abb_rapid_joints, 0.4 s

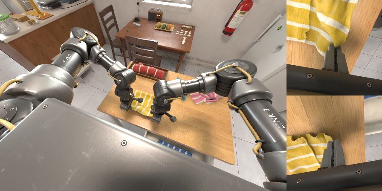R joints 84 -9 -113 107 -72 -15 116, 349 23 908, 5 0 -100, -100 -1 -5, 2. L joints 86 30 -122 131 -66 -27 -83, 352 224 904, 5 0 -100, -100 0 -5, 3. Torso joints 839. Base. Camera 115 25 1521, 50 20 -84, 37 -93 0
T_ROB_R: MoveAbsJ [84.2,-9.4,-113.1,107.5,-71.9,-14.5,116.0], vmax, fine, tool0;
T_ROB_R: g_MoveTo 1.7;
T_ROB_L: MoveAbsJ [85.8,30.3,-121.7,131.1,-66.0,-27.3,-83.0], vmax, fine, tool0;
T_ROB_L: g_MoveTo 2.5;
Set_torso [838.8];
Set_base [0.0,0.0,0.0];

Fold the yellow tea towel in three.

T_ROB_R: MoveAbsJ [87.7,-4.4,-109.5,101.3,-69.7,-3.9,104.7], vmax, fine, tool0;
T_ROB_R: g_MoveTo 1.4;
T_ROB_L: MoveAbsJ [90.3,31.4,-118.8,122.4,-65.5,-12.2,-92.0], vmax, fine, tool0;
T_ROB_L: g_MoveTo 0.9;
